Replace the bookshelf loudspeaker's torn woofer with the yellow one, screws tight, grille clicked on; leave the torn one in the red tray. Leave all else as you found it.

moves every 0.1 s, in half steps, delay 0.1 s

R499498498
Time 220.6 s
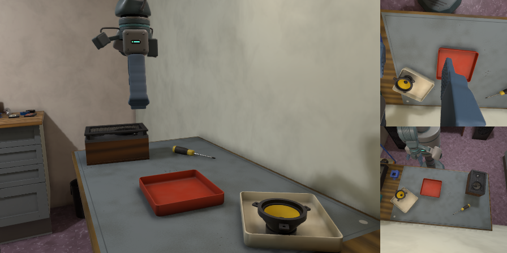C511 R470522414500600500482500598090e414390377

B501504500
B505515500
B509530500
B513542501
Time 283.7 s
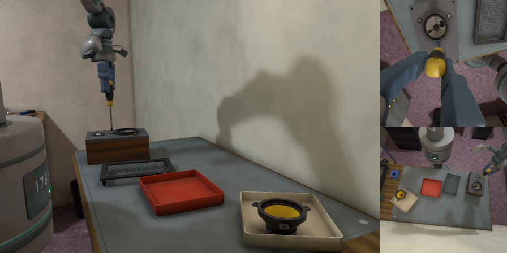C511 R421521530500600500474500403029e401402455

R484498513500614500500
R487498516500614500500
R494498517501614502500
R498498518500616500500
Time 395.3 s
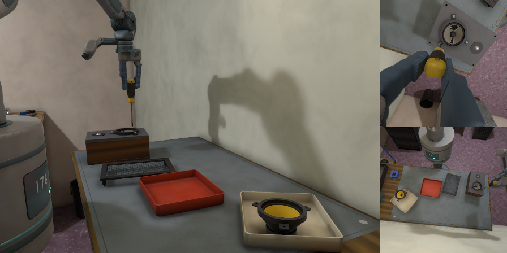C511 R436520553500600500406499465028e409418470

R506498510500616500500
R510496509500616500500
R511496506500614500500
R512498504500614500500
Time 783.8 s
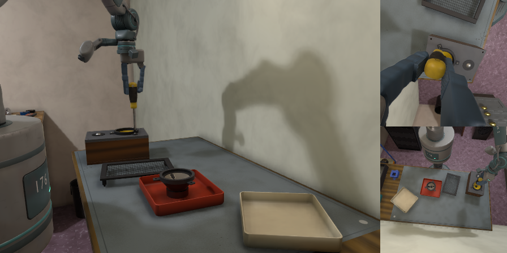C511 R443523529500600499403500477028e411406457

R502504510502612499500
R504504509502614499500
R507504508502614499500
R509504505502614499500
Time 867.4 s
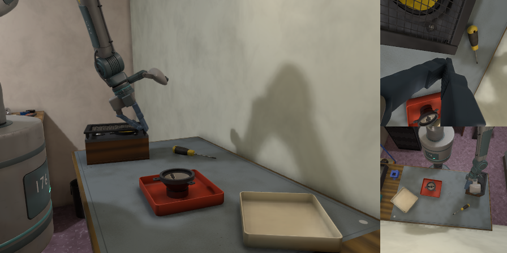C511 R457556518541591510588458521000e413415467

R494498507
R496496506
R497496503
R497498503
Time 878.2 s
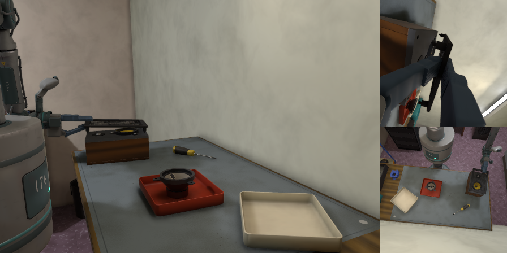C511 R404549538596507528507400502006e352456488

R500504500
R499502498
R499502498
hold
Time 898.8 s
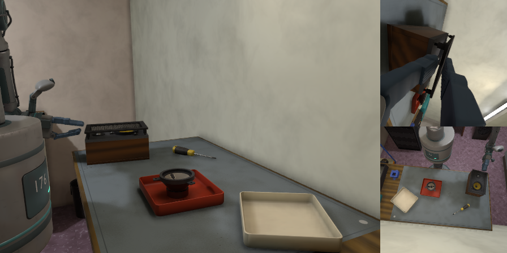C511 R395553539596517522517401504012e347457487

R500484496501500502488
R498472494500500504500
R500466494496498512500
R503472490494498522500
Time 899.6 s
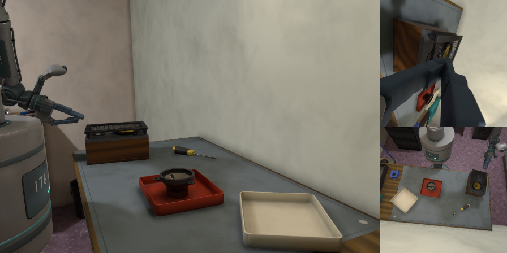C511 R397547536586547521545412512000e354436480

R516502481484498558500
R512502482486498557500
R510502483488498550500
R510504487490498540500
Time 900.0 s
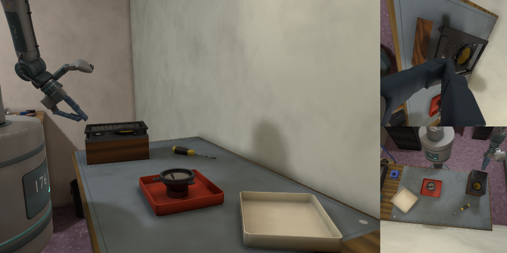C511 R400548532558580516577440522000e369418472

R508508493492500529500
R509512494495500519500
R507512497
R506510498501500502500
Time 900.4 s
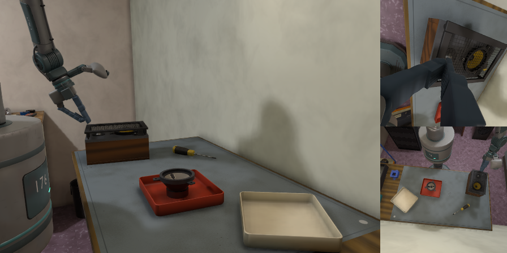C511 R402550531541590511587457525000e379413470

R502506499
hold
hold
hold
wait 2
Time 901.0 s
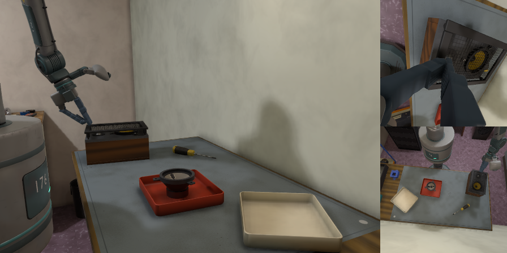C511 R403552531541590512587457525000e380414471

R497496497
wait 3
R499500498
R499502496
R499504496
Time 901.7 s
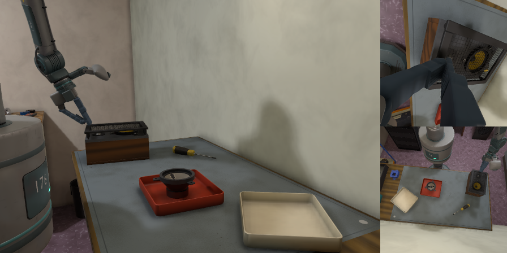C511 R403552531541590512587457525000e379414471

R497506497
R497506499
R499506498
R499504498
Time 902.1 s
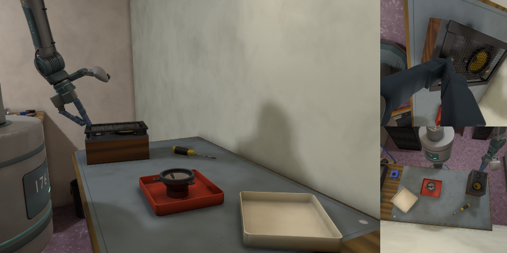C511 R402553531541590512587457525000e379415472

R499504498
R499506498
R499506498
R499506498
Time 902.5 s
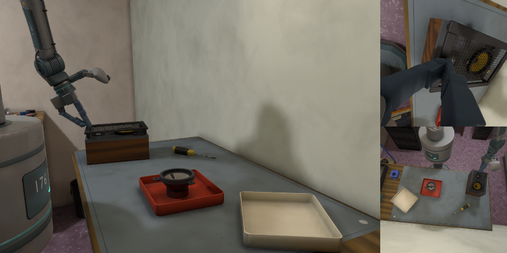C511 R402555531541590512587457525000e379416472

R499508498
R501510497
R501508497
R501510497
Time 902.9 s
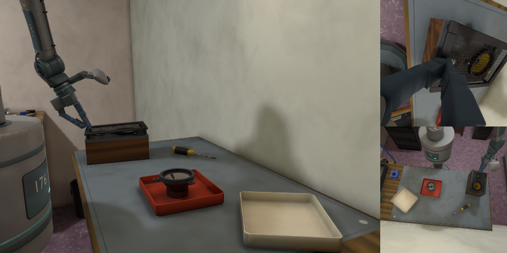C511 R402556531541590512587457525000e379417473

R501514497
R501516497
R499498498500500500500
hold
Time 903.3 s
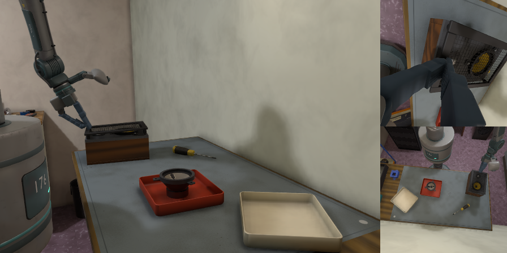C511 R402556531542590512587457525000e379417473

hold
hold
hold
hold
R502490495499500503500
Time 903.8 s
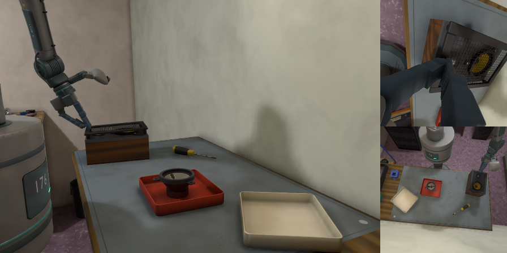C511 R402555531542590512587457525000e379417473

R505482496
R518476502
R531476507
R553478514
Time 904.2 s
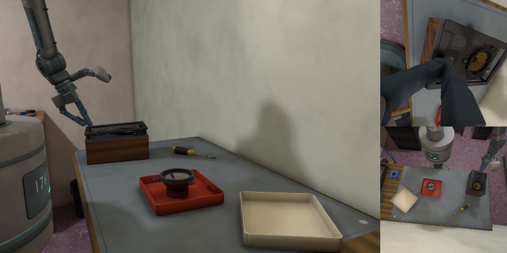C511 R404553531541591512587458525000e380415471

R572482519
R589488523500500500500
R596492524
R600494525500500500500
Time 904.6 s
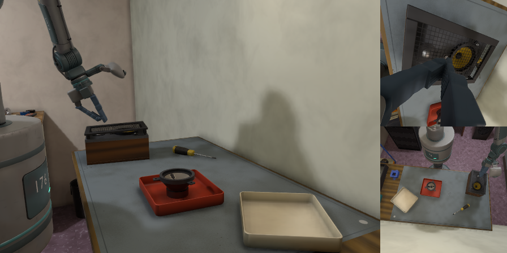C511 R419549535540591511587458525000e389415471

R598496526
R591498522500500500500
R577502521
R560506515
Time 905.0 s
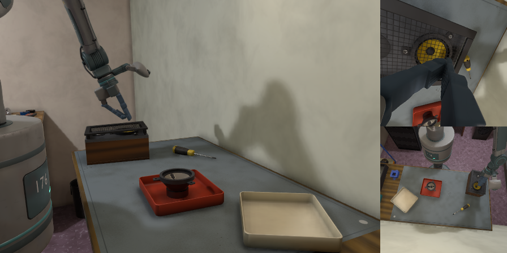C511 R441549541539591511588459526000e401419473

R543508511
R526510505
R512510502
hold
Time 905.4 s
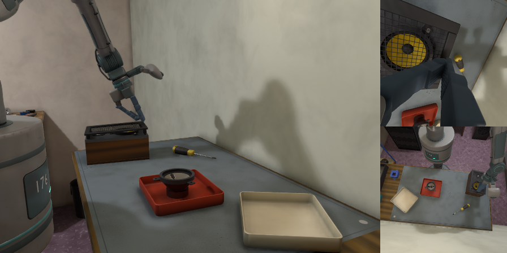C511 R451552544540591511588459526000e407423475

R499500498
hold
hold
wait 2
R499500496
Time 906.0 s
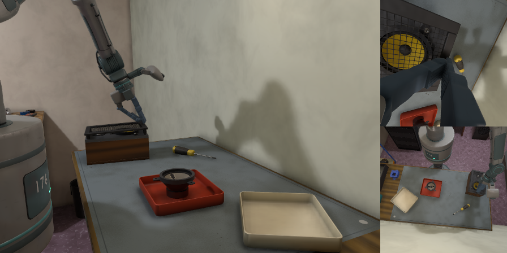C511 R452553544540591511587459525000e408424476

R499504496
R499506498
R497506499
R497506499
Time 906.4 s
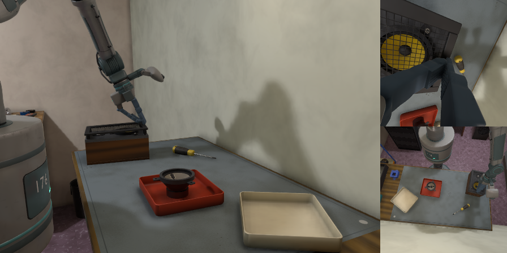C511 R452554544540591511587459526000e408424476

R497508499
R497508497
R497508497
R499508496
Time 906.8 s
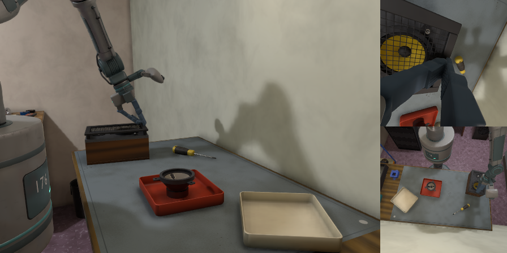C511 R452555544540591511587458525000e408425477

R499508496
R499512496
R499514496
R497516497
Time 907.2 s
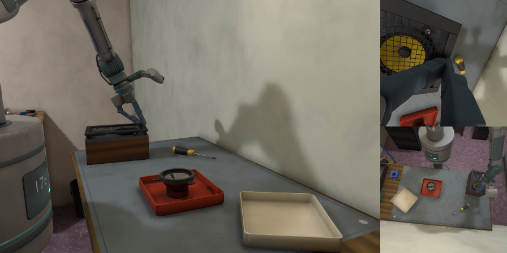C511 R452555544540591511587458525000e408426477

R497520497
R499498498500500500500
hold
hold
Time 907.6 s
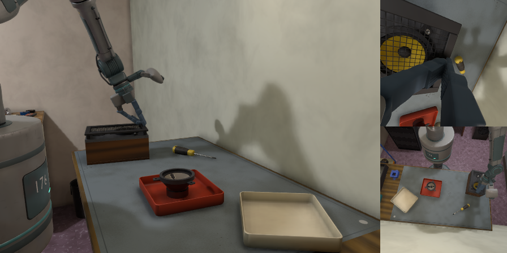C511 R452555545541591512587458525000e408426477

hold
hold
hold
R496488495499500503500
R496478495
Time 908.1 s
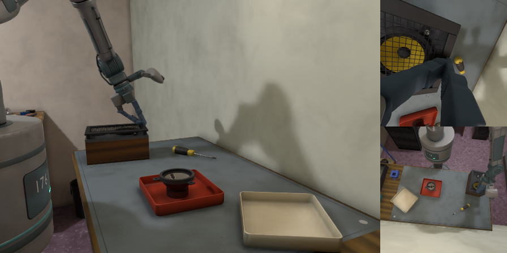C511 R452555545541591512587458525000e408425477

R499470496
R499472496
hold
R499494498
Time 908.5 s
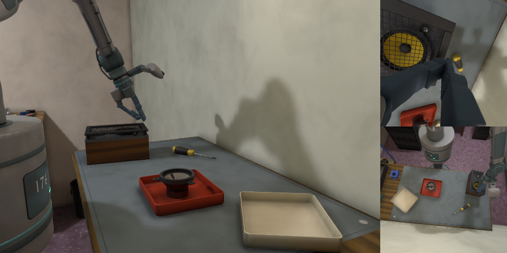C511 R452550544540591511588459525000e408422475

hold
hold
R496480484500500500540
R495462470500500500540
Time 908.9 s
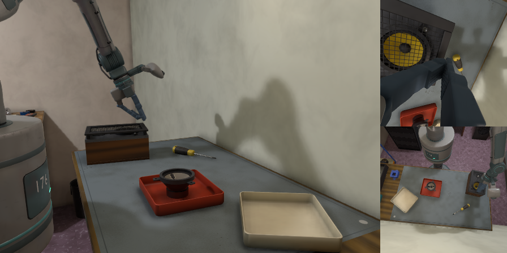C511 R452550544540591511588459525000e408422474

R492446458500500500540
R492442447500500500540
R490442437500500500531
R489442429
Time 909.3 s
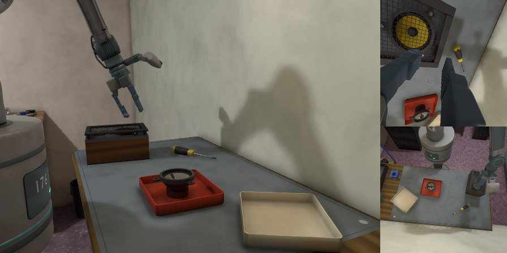C511 R451540536540591511588459525040e406412466

R489444423
R489448418
R488452421
R490454426
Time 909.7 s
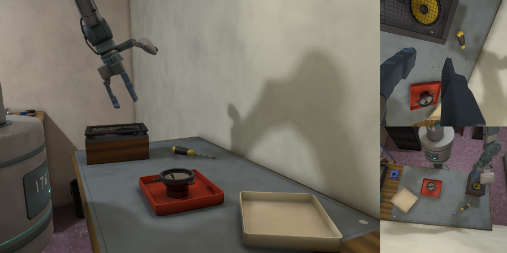C511 R448528518539591512588459525050e403400451

R490462437
R493470449
R495482472
hold
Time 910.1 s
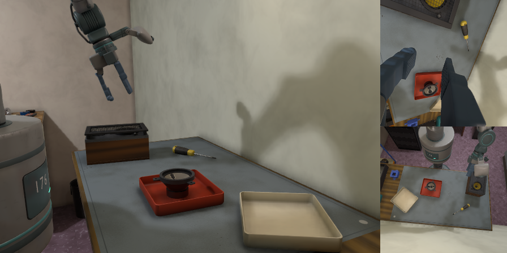C511 R447520505539591512588459525050e400392438

hold
hold
hold
hold
